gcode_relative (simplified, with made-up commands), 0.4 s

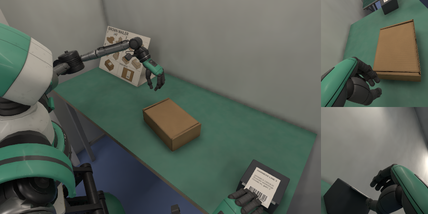R 558 -383 90, 92 3 -38, 38 3 92, 26, tips 15 26 125, 21 68 126, 4 67 125, -12 68 122, -28 70 109. L 559 222 140, -12 0 -99, -63 77 8, 10, tips 15 -35 124, 21 -59 125, 4 -59 125, -13 -60 121, -28 -62 109. Base. Camera 238 -518 668, 33 70 -63, 89 -46 -5

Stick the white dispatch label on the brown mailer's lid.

T1 G91 G1 X25.3 Y0.9 Z-9.6 A0.0 B0.0 C0.0 S26.7
